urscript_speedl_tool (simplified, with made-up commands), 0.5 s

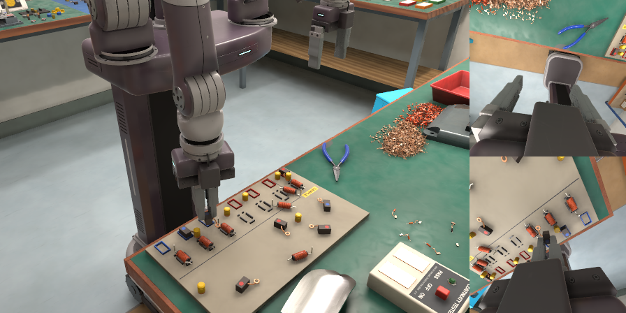R -54 466 555, 0 100 0, -95 0 -32, 11. L 222 324 944, -1 100 0, -72 0 -69, 94. Base. Camera 526, 0 54 84, 100 1 0

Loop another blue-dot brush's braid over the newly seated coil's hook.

right: speedl(in_tool([-0.058, -0.004, 0.025, 0.00, 0.00, -0.76]), a=5)
right: rq_move(254)
left: speedl(in_tool([0.000, 0.000, 0.000, 0.00, 0.00, 0.00]), a=5)
left: rq_move(0)
set_base([0.000, 0.000, 0.000])
